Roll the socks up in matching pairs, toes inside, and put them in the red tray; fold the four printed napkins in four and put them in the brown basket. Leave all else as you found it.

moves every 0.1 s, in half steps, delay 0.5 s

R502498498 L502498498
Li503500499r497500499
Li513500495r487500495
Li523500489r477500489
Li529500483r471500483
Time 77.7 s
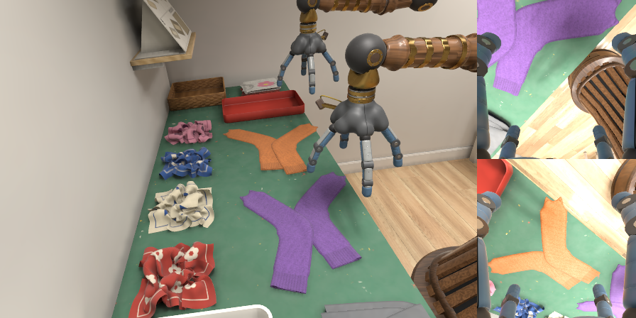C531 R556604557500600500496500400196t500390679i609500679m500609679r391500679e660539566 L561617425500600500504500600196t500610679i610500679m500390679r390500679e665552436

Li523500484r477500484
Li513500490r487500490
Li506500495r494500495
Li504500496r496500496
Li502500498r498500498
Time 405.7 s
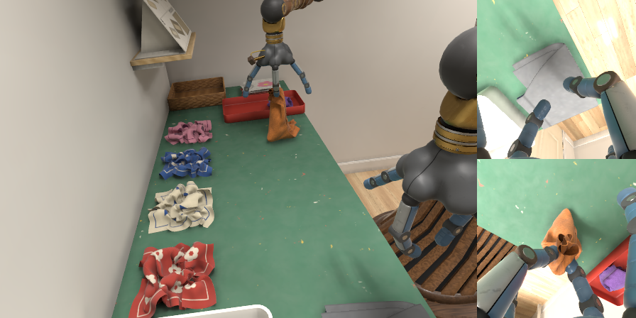C531 R523605535500600500512500599001t500495678i616500677m506515677r384500677e581529622 L563600341500600500595500531035t500527679i646500657m500473679r354500658e666538324

R500518472498480502500e483506477
R498520474498482502500e483504477
R498520474500482500500
R498518474500480500500
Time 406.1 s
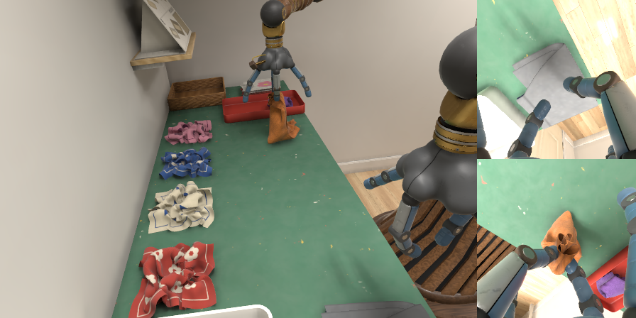C531 R523608530500600500500500600001t500495678i616500677m506515677r384500677e577529618 L563600341500600500595500531035t500527679i646500657m500473679r354500658e666538324

R498520472498480500500
R498520474498482502500
R500518474500482502500
R500518474500480500500
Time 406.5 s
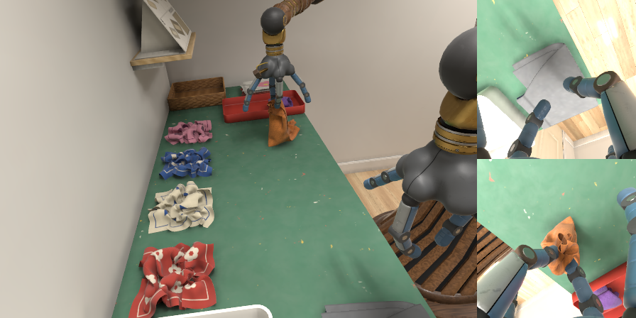C531 R522613524500600500485500599001t500495678i616500677m505515677r384500677e573530613 L563600341500600500595500531035t500527679i646500657m500473679r354500658e666538324

R498520474500480500500
R498520474500478500500e482500473
R499520476498476500500e482498475
R499518478498476502500
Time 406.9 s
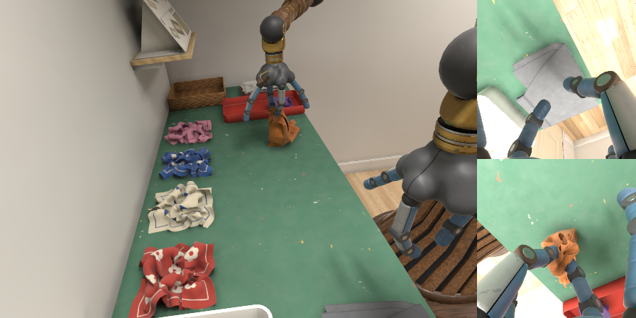C531 R521618517500600500471500596001t500495678i616500677m505515677r384500677e570532607 L563600341500600500595500531035t500527679i646500657m500473679r354500658e666538324

R499518476500474502500
R499520476500474500500
R499520476500476500500
R499518478498476500500
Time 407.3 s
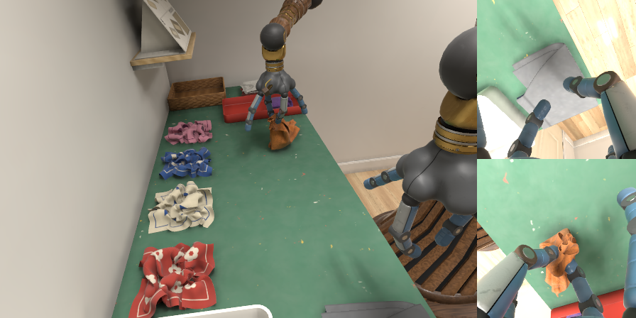C531 R520622511501600500455500589001t500495678i616500677m505515677r384500677e566532602 L563600340500600500595500531035t500527679i646500657m500473679r354500658e666538324

R499518478498474500500e486498473
R499520478500474502500
R499518476500474502500
R501520476500476500500
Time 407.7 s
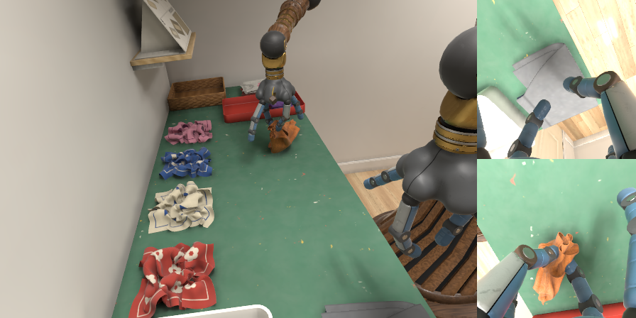C531 R520627505500600500439500579002t500494678i616500677m504515677r384500677e563533596 L563600341500600500595500531035t500527679i646500657m500473679r354500658e666538324

R499518476498476500500
R499520476498474500500
R499520478500474502500
R499520478500476502500e488502469
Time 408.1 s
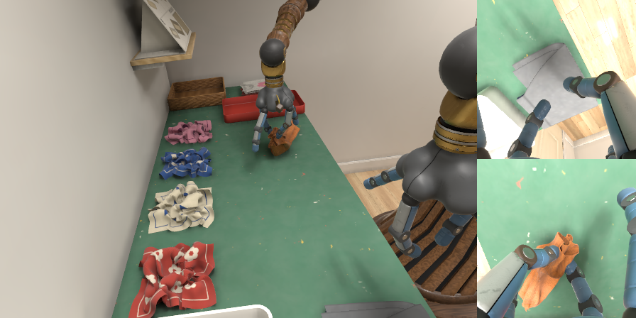C531 R519632500500600500424500565002t500494678i616500677m504516677r384500677e561533590 L563600341500600500595500531035t500527679i646500657m500473679r354500658e666538324

R499518476498476500500e488500469
R499516476498478500500e488500467
R499514476500480500500e492506466
R499514476500482502500e492506466
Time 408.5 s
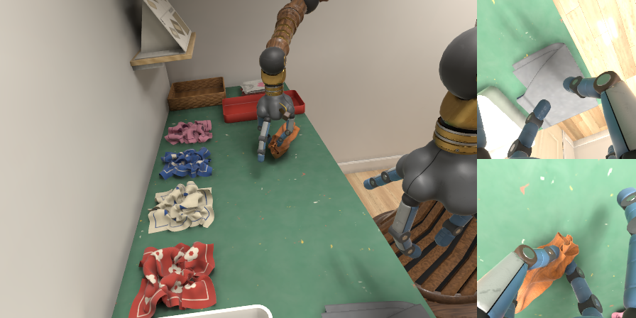C531 R518636494500600500413500549002t500494678i616500677m503516677r384500677e559534584 L563600341500600500595500531035t500527679i646500657m500473679r354500658e666538324

R498514474500482502500
R497514476500482500500
R498512474498482500500
R498512474498484500500
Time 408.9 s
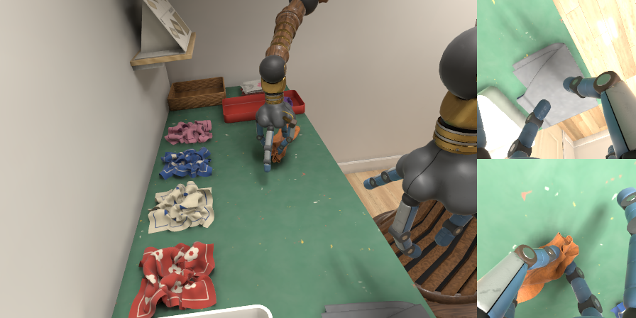C531 R517641489500600500406500533002t500494678i616500677m502516677r384500677e556535578 L563600340500600500595500531035t500527679i646500657m500473679r354500658e666538324

R498514474500482500500
R499514476500482502500
R499512476498484502500
R499506488498490502500
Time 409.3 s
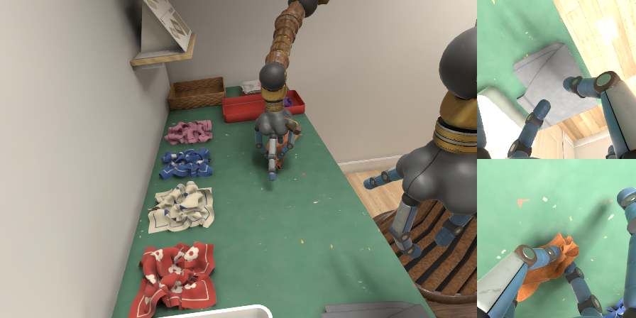C531 R516644483500600501402500519002t500494678i616500677m502516677r384500677e555536571 L563600340500600500595500531035t500527679i646500657m500473679r354500658e666538324

hold
hold
hold
hold
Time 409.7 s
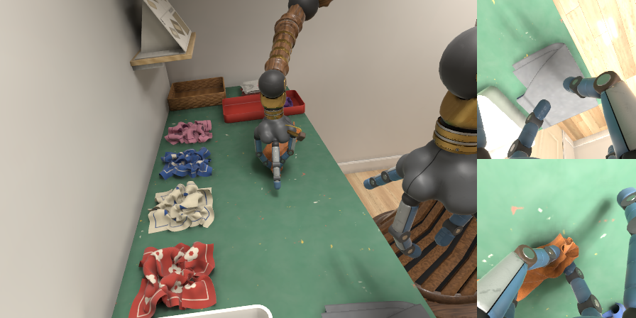C531 R515648477500600500400500506002t500494678i616500677m501516677r384500677e554537564 L563600340500600500595500531035t500527679i646500657m500473679r354500658e666538324

R502506498500498500500
R502514496500494500500e497502478
R502516496500494500500
R500514496500494500500
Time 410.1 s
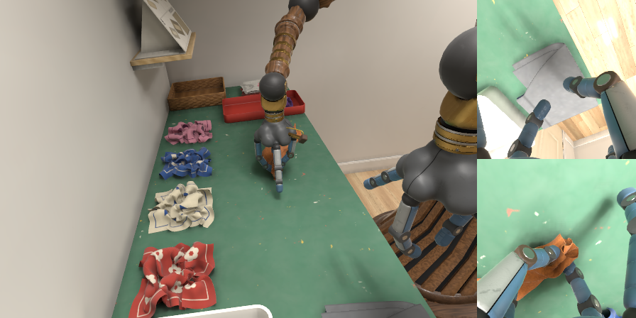C531 R515648476500600500400500503002t500494678i616500677m501516677r384500677e554537564 L563600341500600500595500531035t500527679i646500657m500473679r354500658e666538324

R500516496500494500500
R502514498500494500500
R502508500
hold
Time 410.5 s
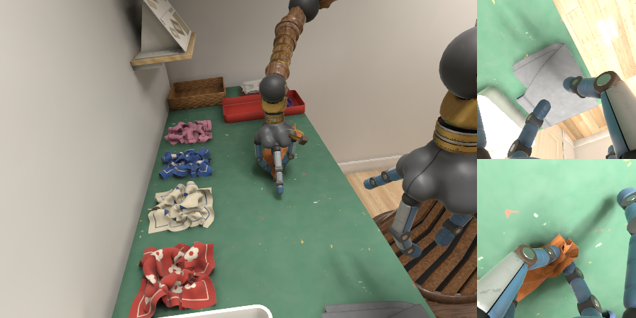C531 R515651475500600500400500500002t500494678i616500677m501516677r384500677e554538562 L563600340500600500595500531035t500527679i646500657m500473679r354500658e666538324

hold
hold
Rt500515490i503500499m499477486r498500499
Rt500497496i513500493m499493494r486500492
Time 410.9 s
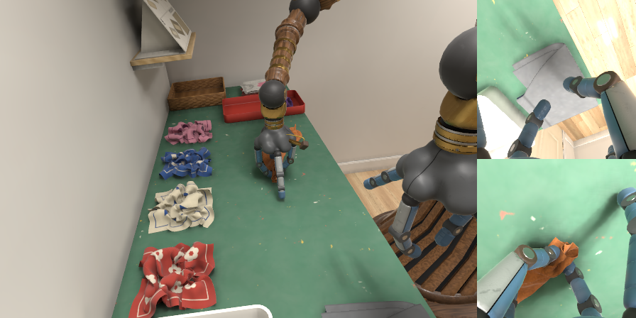C531 R515654474500600500400500496002t500494678i616500677m501516677r384500677e554539560 L563600341500600500595500531035t500527679i646500657m500473679r354500658e666538324

Rt500481501i521500488m499512500r476500485
R502500502t500477501i526500483m499520502r478500486
Rt500473502m499523504r485500489
Rt500486501m500512503r491500493
Rt500495500i503500497m500504501r494500495
Rt500501500
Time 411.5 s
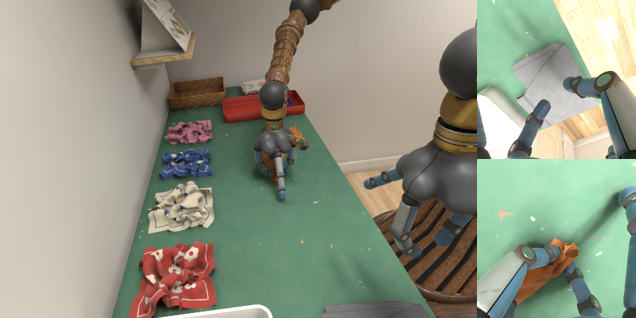C531 R515654474500600500400500496004t500491677i623500673m501514676r377500673e554539560 L563600341500600500595500531035t500527679i646500657m500473679r354500658e666538324

Rm500499500
Ri503500497
hold
hold
